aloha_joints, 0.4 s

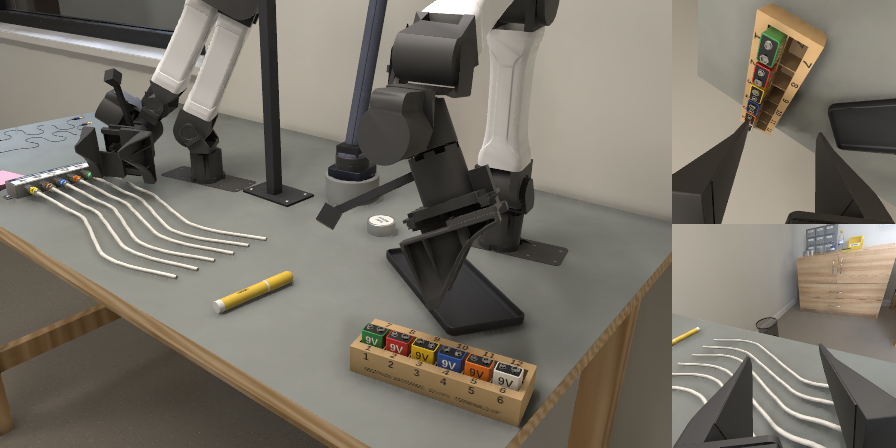R joints -63 -26 176 -4 11 120, 276 -341 112, 92 35 -16, 36 -93 6, 75. L joints 3 4 109 59 118 105, 394 324 87, 14 46 -88, -95 -18 -25, 75. Camera 972 535 429, -79 -46 -40, -51 86 0
[0.054, 0.073, 1.901, 1.032, 2.058, 1.837, 1.00, -1.104, -0.449, 3.079, -0.063, 0.195, 2.094, 1.00]

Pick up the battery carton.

[0.135, 0.434, 1.546, 1.290, 2.316, 1.809, 1.00, -1.104, -0.449, 3.079, -0.063, 0.195, 2.094, 1.00]
